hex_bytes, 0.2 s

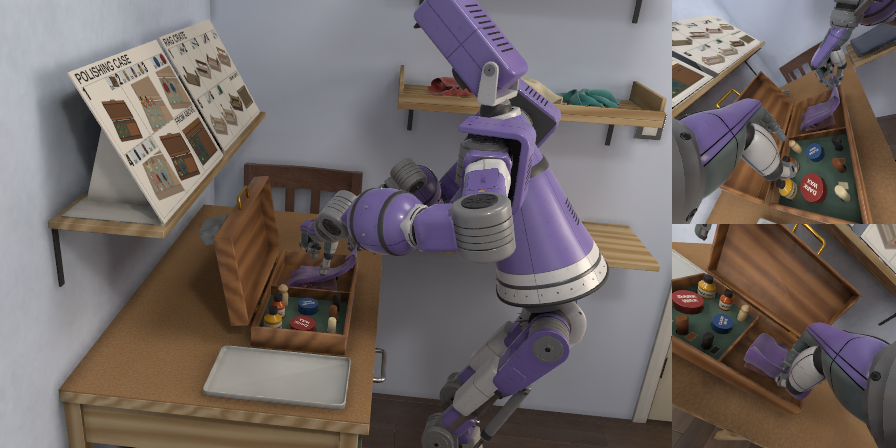R 88 699 1497, -5 100 1, -99 -5 10, 0, tips 16 40 123, 16 55 124, 7 45 62, -10 43 55. L -5 634 1267, -8 98 19, 37 21 -91, 24, tips 15 -19 124, 15 -75 125, 6 -43 74, -10 -40 66. Base. Camera 826, 2 39 92, 100 -5 0

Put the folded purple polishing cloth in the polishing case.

80287884B7DC80A801FFF800800800800800800800800800800800800800800800800800800BE7800800800800800800800800800800800800800800800
